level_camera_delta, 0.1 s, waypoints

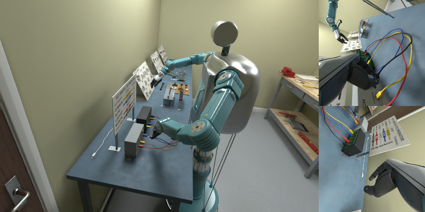R -6 556 1368, -38 90 21, -61 -7 -79, 10, tips 16 29 124, 15 65 125, 6 43 74. L 14 676 849, -41 91 11, -13 7 -99, 1, tips 15 -34 124, 16 -56 125, 6 -44 65. Base. Camera 770, 4 48 88, 100 -8 0

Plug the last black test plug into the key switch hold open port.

R500501500500499500501t500500500i500500500m501500499 L480530515500504500499t501495499i500504499m500500500 B500499500
